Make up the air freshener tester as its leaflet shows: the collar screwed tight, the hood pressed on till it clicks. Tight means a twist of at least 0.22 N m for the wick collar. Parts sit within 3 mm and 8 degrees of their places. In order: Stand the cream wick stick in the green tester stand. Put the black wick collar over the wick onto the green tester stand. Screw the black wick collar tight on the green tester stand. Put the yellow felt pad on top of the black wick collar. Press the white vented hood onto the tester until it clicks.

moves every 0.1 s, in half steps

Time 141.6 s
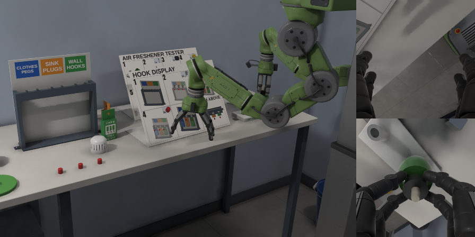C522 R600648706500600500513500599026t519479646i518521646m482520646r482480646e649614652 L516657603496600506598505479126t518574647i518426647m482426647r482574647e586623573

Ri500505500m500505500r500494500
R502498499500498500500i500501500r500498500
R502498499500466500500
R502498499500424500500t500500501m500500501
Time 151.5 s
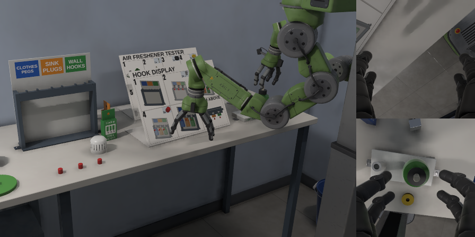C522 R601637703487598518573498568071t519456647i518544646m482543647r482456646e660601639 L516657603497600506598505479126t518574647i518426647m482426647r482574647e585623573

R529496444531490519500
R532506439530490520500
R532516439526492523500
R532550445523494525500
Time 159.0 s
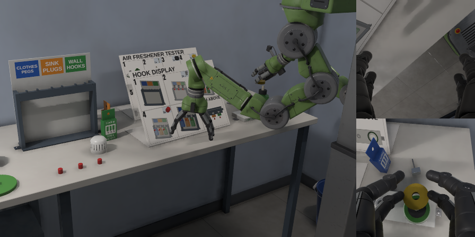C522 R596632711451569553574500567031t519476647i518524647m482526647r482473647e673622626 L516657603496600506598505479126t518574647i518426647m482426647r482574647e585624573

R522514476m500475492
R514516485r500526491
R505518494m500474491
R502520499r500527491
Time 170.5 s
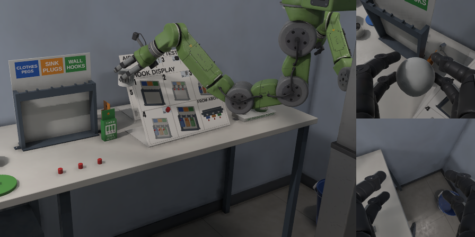C522 R656607747487567573598500517088t519448647i518552647m482552647r482448647e675612641 L454604618427561529537500593045t519531647i518470647m482466647r482534647e556614581

L580472558499520498500m500527493
L584480560500522500500r500473493
L585488562502522499500m500528493
L586490561502522499500m500528492r500472493
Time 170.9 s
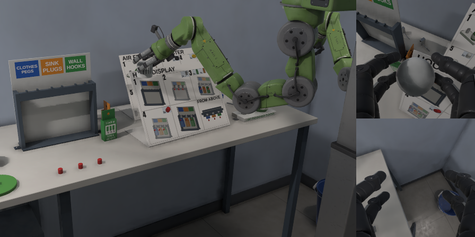C522 R656607747487567573598500517088t519448647i518552647m482552647r482448647e675612641 L470600630432561539550500586045t519531647i518470647m482467647r482534647e564614583

L586492561500522497500
L588494562499524498500m500529492r500471492
Re500498500 L588496562500524500500e528508507
L588498560502522499500m500530491r500470491e529508506
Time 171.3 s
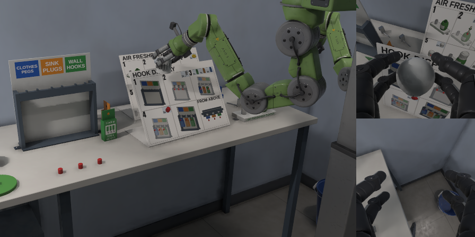C522 R656607747487567573598500517088t519448647i518552647m482552647r482448647e675611641 L486598642438562548562501579045t519531647i518470647m482467647r482534647e571616584

L588500560500522497500e530506503
L588502560500522497500m500531491r500469491e530502503
L587504558502524499500e527506503
L588506557502524499500r500468490e527508503
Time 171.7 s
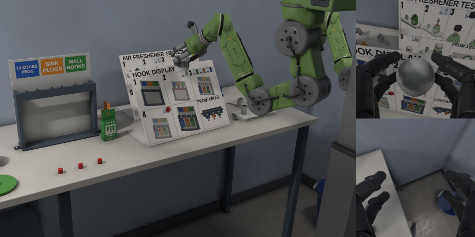C522 R656607747487567573598500517088t519448647i518552647m482552647r482448647e675611641 L504599655446562557573500569045t519531647i518470647m482467647r482534647e577617584

L588510557500522500500m500532490
L588512557500522500500r500467490
L587516555500522497500m500533490
L589518554500522497500r500466489
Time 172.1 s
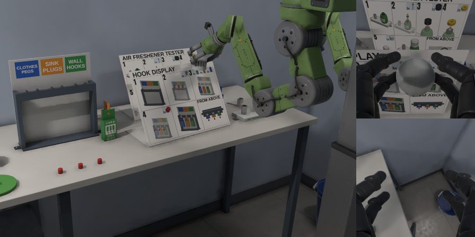C522 R656607747487567573598500517088t519448647i518552647m482552647r482448647e675611641 L524601668456562565583500555045t519531647i518470647m482467647r482533647e583619585

L589520554500522500500m500534489
L589522554500524500500r500465489
L588526552502524499500r500465488
L585528552502522499500m500535489
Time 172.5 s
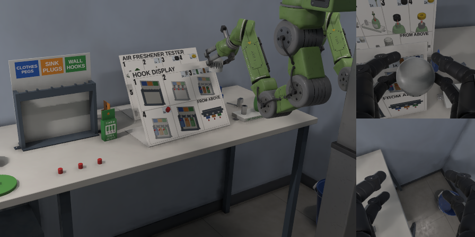C522 R656607747487567573598500517088t519448647i518552647m482552647r482448647e675611641 L543606680467562571591501542045t519531647i518470647m482467647r482533647e587620585

L588528552502522499500m500535488r500464488
L588528552502522499500m500536488
L588530552500522500500r500463487
L588532552500522500500
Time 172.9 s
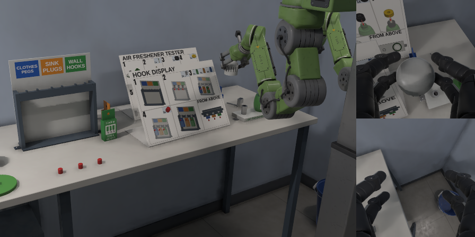C522 R656607747487567573598500517088t519448647i518552647m482552647r482448647e675611641 L561612692478562575596501528045t519531647i518470647m482467647r482533647e589622586

L588530552502522499500m500537487
L588532550500522497500r500462486
L587530551502522499500
L587530551500522500500m500538487r500461486
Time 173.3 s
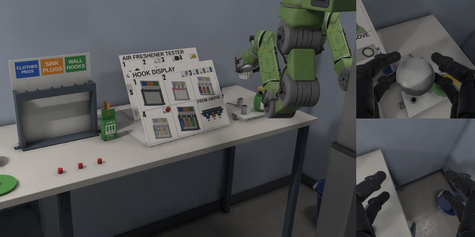C522 R656607747487567573598500517088t519448647i518552647m482552647r482448647e675611641 L578618702488562577599500515045t519531647i518470647m482467647r482533647e592623590

L583528549500522500500m500538486
L577526545502520499500m500539486r500461485
L567522541502518499500
L554514533502514499500
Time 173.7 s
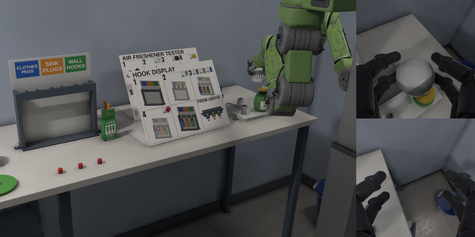C522 R656607747487567573598500517088t519448647i518552647m482552647r482448647e675611641 L595624712499562578600500500045t519531647i518470647m482467647r482533647e594623596

L534506522502510499500m500539485
L514500509
hold
hold
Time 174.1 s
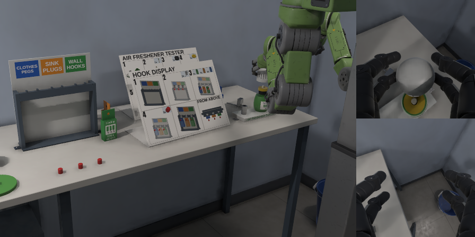C522 R656607748487567573598500517088t519448647i518552647m482552647r482448647e675611641 L601626717504562579600500495045t519531647i518470647m482467647r482533647e595622599

hold
hold
hold
L498500497
L496500495
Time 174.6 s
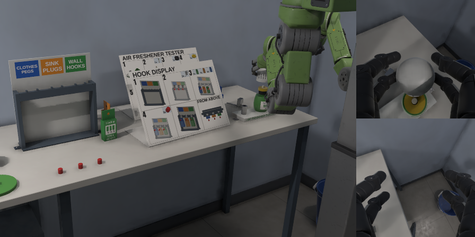C522 R656607747487567573598500517088t519448647i518552647m482552647r482448647e675611641 L601626717504562579600500495045t519531647i518470647m482467647r482533647e595622599

Le500512510
hold
hold
L500502483
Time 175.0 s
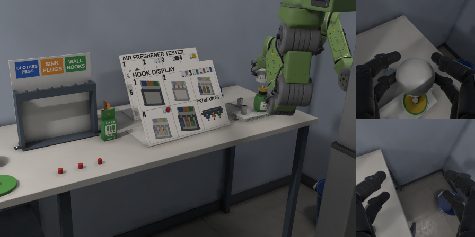C522 R656607747487567573598500517088t519448647i518552647m482552647r482448647e675611641 L601626716504562579600500495045t519531647i518470647m482467647r482533647e595623599

L500506466
L500510456
L499510458
L499514471
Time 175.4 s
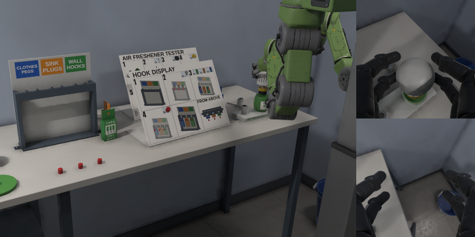C522 R656607747487567573598500518088t519448647i518552647m482552647r482448647e675611641 L601628710504561579600500495045t519531647i518470647m482467647r482533647e595626592

L499516486
L499520496
L499524498
L499536498
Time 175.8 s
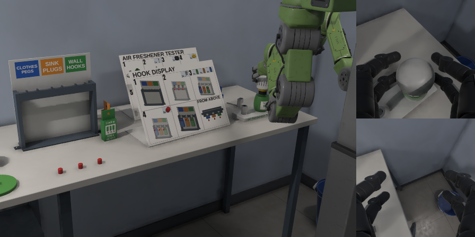C522 R656607748487567573598500517088t519448647i518552647m482552647r482448647e675611641 L601632708504562579600500495045t519531647i518470647m482467647r482533647e594627589

L500544497
L500542497
L500530497500500500500
L500522497
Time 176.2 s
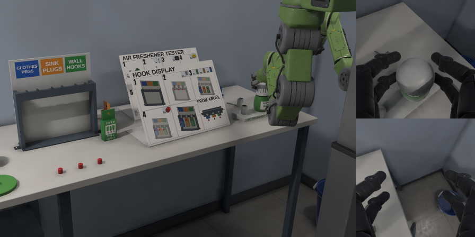C522 R656607747487567573598500517088t519448647i518552647m482552647r482448647e675611641 L601640708504562579600500495045t519531647i518470647m482467647r482533647e594629586

L500516497
L499514496
hold
hold
L498508497
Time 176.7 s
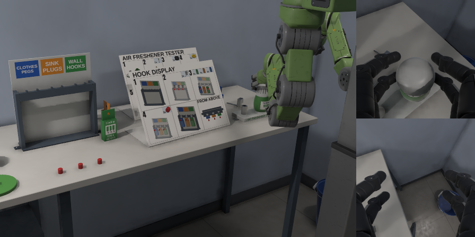C522 R656607747487567573598500517088t519448647i518552647m482552647r482448647e675611641 L601641708504561579600500495045t519531647i518470647m482467647r482533647e594629586

L498502497
L498498497
L500494497m500539485
L499494496
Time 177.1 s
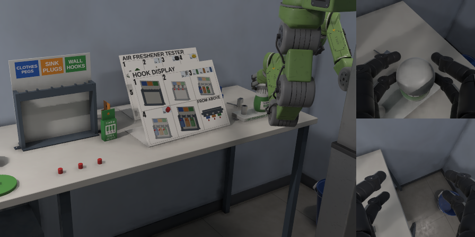C522 R656607748487567573598500517088t519448647i518552647m482552647r482448647e675611641 L601641708504562578600500495045t519531647i518470647m482467647r482533647e594629586

hold
hold
L499496496t500503499i500497500m500536486r500463486
L498498497t500509500i500491500m500531489r500469489
L498500497t500514500i500486500m500525492r500475492
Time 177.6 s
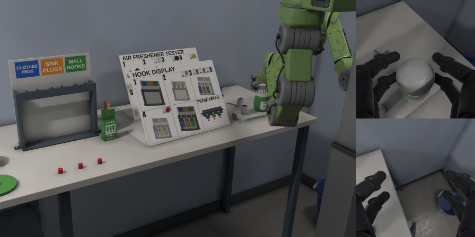C522 R656607748487567573598500517088t519448647i518552647m482552647r482448647e675611641 L601641708504562578600500495048t519532646i518468647m482467647r482533647e594629586

Lt500516500i500483500m500517495r500482495
Lt500517500i500482500m500508499r500490498
Lt500516500i500483500m500500501r500498501
Lm500495502r500503502
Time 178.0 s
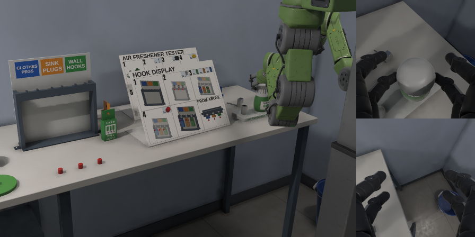C522 R656607747487567573598500517088t519448647i518552647m482552647r482448647e675611641 L601641708504562579600500495093t519555647i518446647m482466647r482535647e594629586

Lm500490502r500507502
Lm500486501r500511501
Lm500481499r500517499e500506507
Lm500483498r500517498
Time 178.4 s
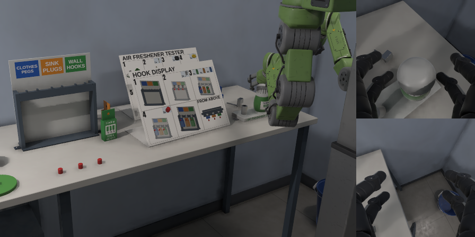C522 R656607747487567573598500518088t519448647i518552647m482552647r482448647e675611641 L600641708504562578600500495104t519560647i518440647m482452649r482546649e594629586

Lr500513498
hold
hold
L500498497r500502500
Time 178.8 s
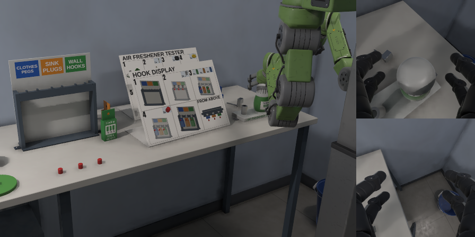C522 R656607747487567573598500517088t519448647i518552647m482552647r482448647e675611641 L600641708504562578600500495104t519560647i518440647m482441647r482559647e594630586

L502496499m500499500
hold
L500498497
hold
hold
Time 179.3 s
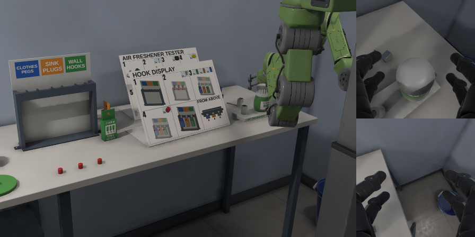C522 R656607747487567573598500517088t519448647i518552647m482552647r482448647e675611641 L601641708504562578600500495104t519560647i518440647m482440647r482560647e594630586

L500482497
L500464497
L500446490
L499438481
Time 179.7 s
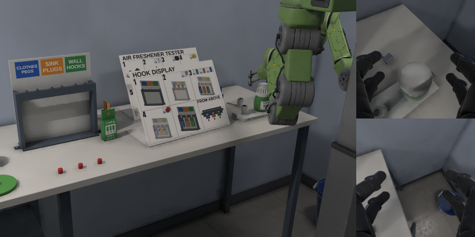C522 R656607747487567573598500517088t519448647i518552647m482552647r482448647e675611641 L601635707504562579600500495104t519560647i518440647m482440647r482560647e594628588

L498434460
Re500498500 L496436441e497494480
L497442435e497494472
Re498500504 L496452441e497492475
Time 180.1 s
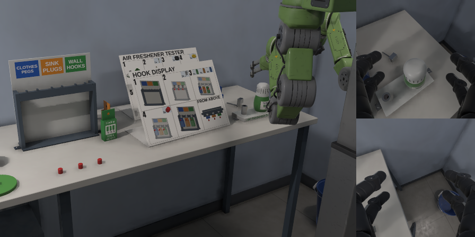C522 R656607747487567573598500517088t519448647i518552647m482552647r482448647e675611641 L600622697504561579600500495104t519560647i518440647m482440647r482560647e594626584

L497462455e497490482
L496474468e497494490
L498484484e499496496
L500494493
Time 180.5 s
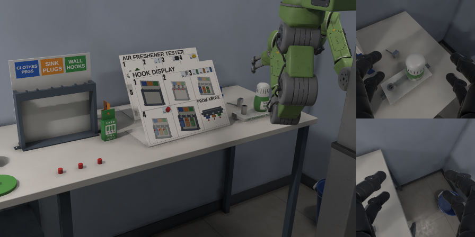C522 R656607747487567573598500517088t519448647i518552647m482552647r482448647e675611641 L600616690504562579600500495104t519560647i518440647m482440647r482560647e594625581

hold
hold
hold
hold
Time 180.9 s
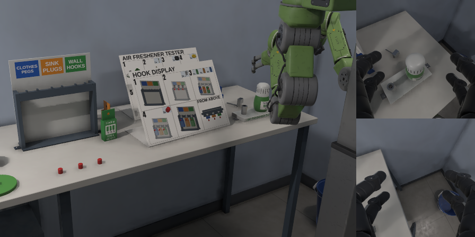C522 R656607747487567573598500517088t519448647i518552647m482552647r482448647e675611641 L600616690504562578600500495104t519560647i518440647m482440647r482560647e594625581

hold
hold
hold
hold
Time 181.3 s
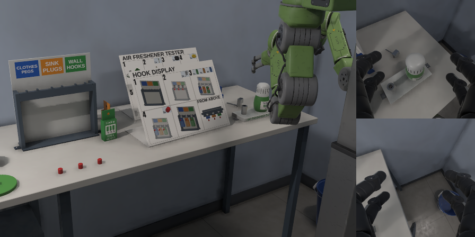C522 R656607747487567573598500517088t519448647i518552647m482552647r482448647e675611641 L600616690504562578600500495104t519560647i518440647m482440647r482560647e594625581

done
